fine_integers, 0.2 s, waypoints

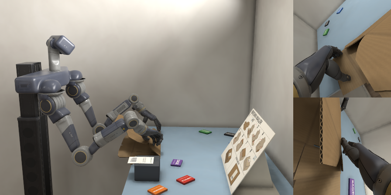R 574 -124 886, 34 -5 -94, 41 91 10, 0, tips 58 101 76, 23 80 105, 5 85 111, -13 79 106, -32 69 91. L 543 265 867, 1 -4 -100, -99 12 -2, 83, tips 15 2 125, 21 -97 125, 4 -97 125, -12 -98 122, -28 -98 106. Base. Camera 635 -1718 1486, -6 98 -20, 100 6 -1
57387,-12405,88633,6072,27270,351,0,5771,10091,7557,2299,8027,10500,480,8452,11134,-1278,7878,10579,-3170,6897,9126,54326,26521,86690,20691,-23446,563,8331,1468,172,12465,2088,-9653,12515,408,-9663,12530,-1239,-9752,12152,-2827,-9811,10564,0,0,0

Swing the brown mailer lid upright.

57537,-12355,87856,5988,27242,-7,0,6821,9241,8157,2297,7986,10488,481,8441,11131,-1276,7883,10575,-3175,6900,9122,54142,26508,84386,20440,-23066,140,9504,1864,504,12402,2085,-9673,12511,209,-11152,12544,-1244,-9785,12156,-2823,-9797,10571,-4,-2,1
